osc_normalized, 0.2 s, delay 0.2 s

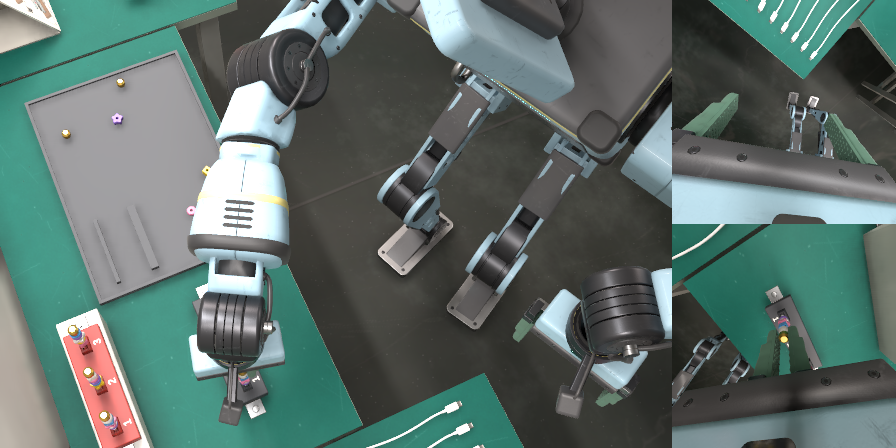R 656 -31 901, 0 0 -100, 78 -62 0, 12. L 426 284 1056, 0 0 -100, 0 -100 0, 110. Base. Camera 833 216 2099, -32 -22 -92, -64 76 4

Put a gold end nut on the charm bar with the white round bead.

[-0.001, 0.001, 0.005, 0.004, 0.004, -0.001, 0.50, 0.000, 0.000, 0.000, 0.000, 0.000, 0.000, -1.00, 0.000, 0.000, 0.000]
